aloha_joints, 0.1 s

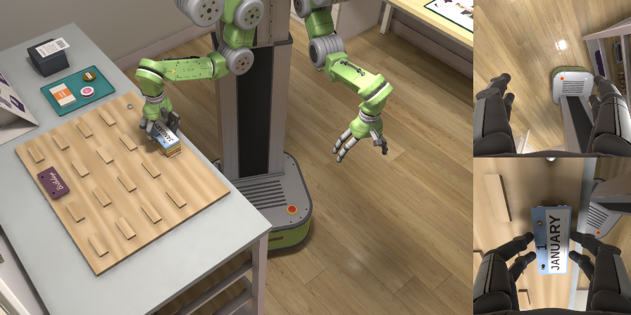R joints 68 -62 61 112 124 143 -61, 150 -366 71, 0 0 -100, -45 89 0, 57, tips 18 -36 147, 18 36 147, -18 36 147, -18 -36 147. L joints 7 -44 84 72 58 -146 142, 394 235 98, 0 0 -100, 0 -100 0, 126, tips 18 74 147, 18 -74 147, -18 -74 147, -18 74 147. Torso joints 711. Base. Camera 1338 -324 1285, -64 11 -76, 20 98 -2
[0.119, -0.766, 1.465, 1.253, 1.021, -2.548, 2.472, 1.00, 0.018, 0.074, 0.147, 0.018, -0.074, 0.147, -0.018, -0.074, 0.147, -0.018, 0.074, 0.147, 1.183, -1.087, 1.064, 1.951, 2.162, 2.494, -1.058, 0.45, 0.018, -0.036, 0.147, 0.018, 0.036, 0.147, -0.018, 0.036, 0.147, -0.018, -0.036, 0.147, 0.711, 0.000, 0.000, 0.000]

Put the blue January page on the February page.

[0.119, -0.766, 1.465, 1.253, 1.021, -2.548, 2.473, 1.00, 0.018, 0.074, 0.147, 0.018, -0.074, 0.147, -0.018, -0.074, 0.147, -0.018, 0.074, 0.147, 1.183, -1.087, 1.063, 1.952, 2.163, 2.493, -1.057, 0.51, 0.018, -0.041, 0.147, 0.018, 0.041, 0.147, -0.018, 0.041, 0.147, -0.018, -0.040, 0.147, 0.711, 0.000, 0.000, 0.000]
